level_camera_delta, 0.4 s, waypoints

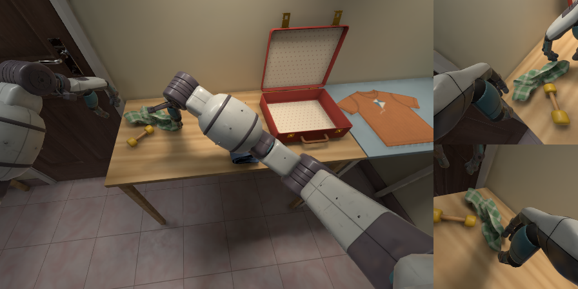R -165 543 522, 0 100 1, -39 -1 92, 40, tips 22 28 153, 30 89 154, 6 89 154. L -419 480 525, 3 100 8, -31 8 -95, 40, tips 21 -28 153, 30 -88 155, 6 -88 155. Base. Head -6 54. Camera 599, 0 81 59, 100 0 0

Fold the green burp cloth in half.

R499535500502516501499t500501500m500500500 L500500500500500500501t500500500i500500500m500501500 B500500500
